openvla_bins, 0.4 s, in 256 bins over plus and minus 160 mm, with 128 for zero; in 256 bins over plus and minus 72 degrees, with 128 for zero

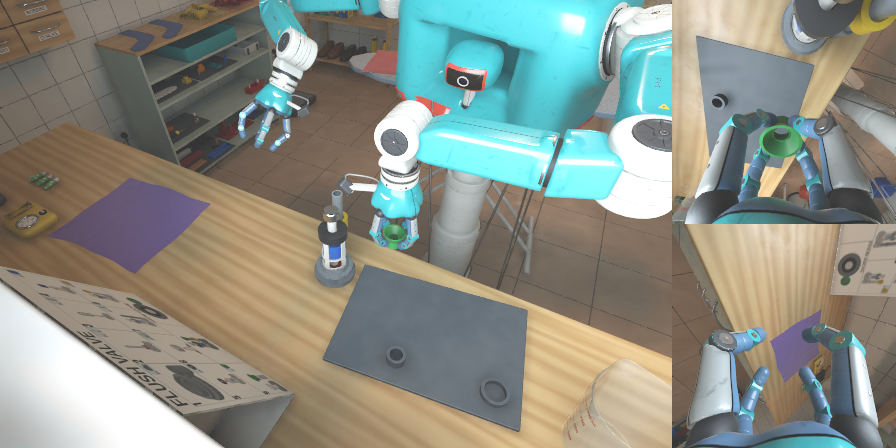R -178 -194 903, -44 86 26, -88 -36 -31, 55, tips 0 -35 123, 35 0 123, 0 34 123, -34 0 123. L 104 22 707, 3 73 69, -58 -55 60, 23, tips 0 16 123, 19 0 123, 0 -21 124, -17 0 123. Camera 677, -3 -72 -69

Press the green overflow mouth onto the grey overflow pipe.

128 128 128 128 128 128 111 128 128 128 128 128 128 128 128 128 128 128 128 79 72 155 128 128 128 18 128 128 128 128 128 128 128 128 128 128 128 128
